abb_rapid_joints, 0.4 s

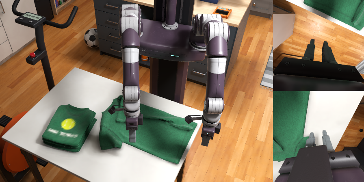R joints -17 70 -12 79 0 29 -87, 602 -22 928, 23 7 -97, 94 24 24, 25. L joints 12 59 0 83 0 39 78, 536 288 929, -1 0 -100, -100 0 1, 25. Torso joints 787. Base. Camera 1371 232 1984, -69 -21 -69, -28 96 -1
T_ROB_R: MoveAbsJ [-17.1,69.7,-11.9,79.2,-0.1,29.2,-87.2], vmax, fine, tool0;
T_ROB_R: g_MoveTo 25.3;
T_ROB_L: MoveAbsJ [11.8,58.8,0.1,82.8,0.2,38.6,77.8], vmax, fine, tool0;
T_ROB_L: g_MoveTo 25.1;
Set_torso [787.2];
Set_base [0.0,0.0,0.0];

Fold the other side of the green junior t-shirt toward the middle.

T_ROB_R: MoveAbsJ [-14.5,69.5,-11.3,79.6,0.6,29.7,-91.0], vmax, fine, tool0;
T_ROB_R: g_MoveTo 42.0;
T_ROB_L: MoveAbsJ [8.8,60.0,0.0,81.1,0.1,38.2,79.0], vmax, fine, tool0;
T_ROB_L: g_MoveTo 46.1;
Set_base [-0.2,-0.1,0.0];
